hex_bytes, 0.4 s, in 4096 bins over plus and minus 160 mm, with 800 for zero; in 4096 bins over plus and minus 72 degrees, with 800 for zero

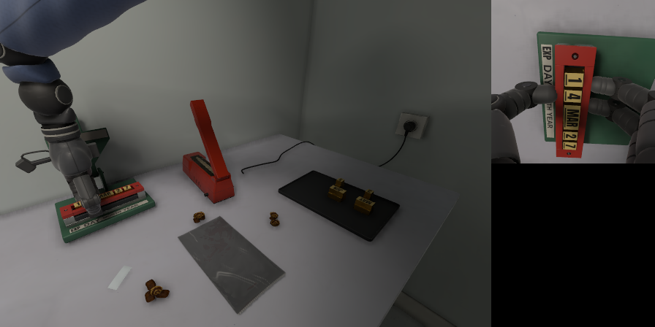R -372 330 439, 2 100 1, -67 1 74, 35, tips 0 -30 156, 15 28 158, -15 28 158. Base. Camera 370, 0 44 90, 100 0 0

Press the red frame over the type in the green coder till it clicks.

801802853800800800DE08007F780E800800800800800800800800800
